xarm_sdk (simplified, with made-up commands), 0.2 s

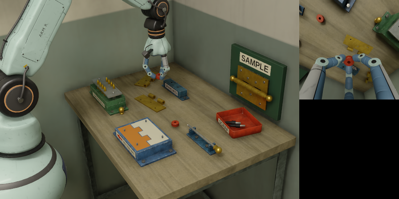R 494 83 132, 0 0 -100, -7 100 0, 21, tips 0 -19 146, 15 9 146, -17 9 146. Base. Camera -117 -1010 728, 40 78 -49, 87 -49 -6
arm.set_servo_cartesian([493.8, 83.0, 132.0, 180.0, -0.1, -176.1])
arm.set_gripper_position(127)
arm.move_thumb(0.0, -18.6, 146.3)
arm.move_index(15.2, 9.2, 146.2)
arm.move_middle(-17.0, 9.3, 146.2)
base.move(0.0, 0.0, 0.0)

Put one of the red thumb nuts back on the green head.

arm.set_servo_cartesian([464.4, 128.9, 132.0, 179.3, -0.4, -153.6])
arm.set_gripper_position(39)
arm.move_thumb(0.0, -7.8, 141.1)
arm.move_index(3.2, 0.2, 139.2)
arm.move_middle(-3.0, 3.3, 139.1)
